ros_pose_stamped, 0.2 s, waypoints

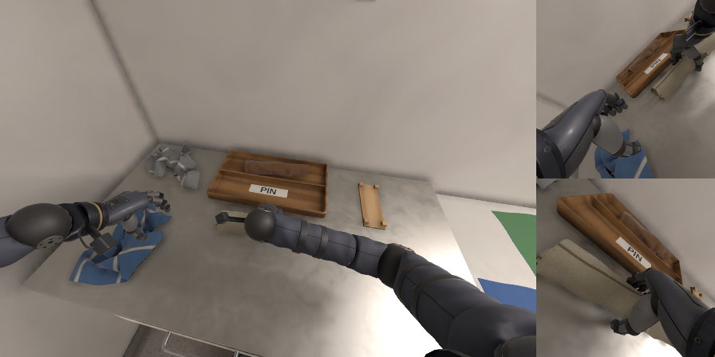R 488 -29 877, 0 -1 -100, 97 -26 0, 67, tips 15 7 124, 21 89 126, 4 87 126, -13 88 121, -27 85 110. L 457 260 1013, 15 -9 -98, -85 49 -18, 69, tips 15 -5 125, 21 -89 126, 4 -89 125, -13 -89 122, -27 -90 109. Base. Head -6 46. Camera 130 -8 1482, 69 -7 -72, -10 -100 0
right_pose: {position: {x: 0.4879, y: -0.0288, z: 0.8774}, orientation: {x: 0.793, y: 0.609, z: -0.002, w: 0.003}}
right_gripper: {position: 0.0665}
right_thumb: {thumb_x: 0.0151, thumb_y: 0.0067, thumb_z: 0.1243}
right_index: {index_x: 0.0209, index_y: 0.0892, index_z: 0.1257}
right_middle: {middle_x: 0.0038, middle_y: 0.0872, middle_z: 0.1256}
right_ring: {ring_x: -0.0127, ring_y: 0.0877, ring_z: 0.1214}
right_little: {little_x: -0.0268, little_y: 0.0850, little_z: 0.1103}
left_pose: {position: {x: 0.4570, y: 0.2603, z: 1.0126}, orientation: {x: -0.497, y: 0.863, z: -0.076, w: 0.045}}
left_gripper: {position: 0.0695}
left_thumb: {thumb_x: 0.0150, thumb_y: -0.0047, thumb_z: 0.1246}
left_index: {index_x: 0.0210, index_y: -0.0891, index_z: 0.1256}
left_middle: {middle_x: 0.0039, middle_y: -0.0893, middle_z: 0.1254}
left_ring: {ring_x: -0.0129, ring_y: -0.0894, ring_z: 0.1220}
left_little: {little_x: -0.0271, little_y: -0.0902, little_z: 0.1088}
base: {forward: 0.0000, left: 0.0000, turn_left: 0.000}
head: {pan: -0.099, tilt: 0.801}

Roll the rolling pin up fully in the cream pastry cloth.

right_pose: {position: {x: 0.4899, y: -0.0298, z: 0.8773}, orientation: {x: 0.793, y: 0.610, z: -0.002, w: 0.002}}
right_gripper: {position: 0.0585}
right_thumb: {thumb_x: 0.0151, thumb_y: 0.0117, thumb_z: 0.1243}
right_index: {index_x: 0.0209, index_y: 0.0868, index_z: 0.1257}
right_middle: {middle_x: 0.0038, middle_y: 0.0822, middle_z: 0.1257}
right_ring: {ring_x: -0.0127, ring_y: 0.0827, ring_z: 0.1214}
right_little: {little_x: -0.0274, little_y: 0.0855, little_z: 0.1094}
left_gripper: {position: 0.0693}
left_thumb: {thumb_x: 0.0149, thumb_y: -0.0050, thumb_z: 0.1246}
left_index: {index_x: 0.0212, index_y: -0.0889, index_z: 0.1254}
left_middle: {middle_x: 0.0041, middle_y: -0.0891, middle_z: 0.1254}
left_ring: {ring_x: -0.0129, ring_y: -0.0889, ring_z: 0.1223}
left_little: {little_x: -0.0272, little_y: -0.0907, little_z: 0.1089}
head: {pan: -0.100, tilt: 0.803}
